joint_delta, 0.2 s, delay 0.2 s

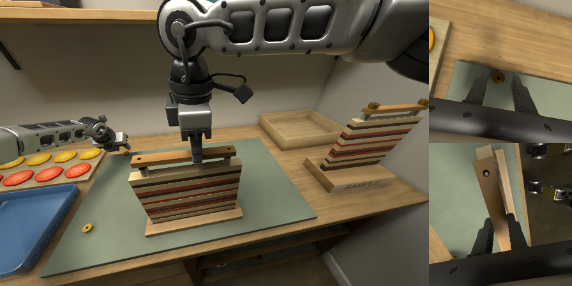R joints 118 9 -95 95 -62 86 -16, 361 40 295, 0 2 -100, -98 -18 0, 23. L joints 88 46 -115 54 -89 38 26, 646 434 70, 51 10 -85, 19 -98 0, 38. Torso joints 465. Base. Head 0 38. Camera 126 0 502, 79 0 -61, 0 -100 0

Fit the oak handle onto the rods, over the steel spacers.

R495500496505494493503477 L452479508459509466486500 B500500500
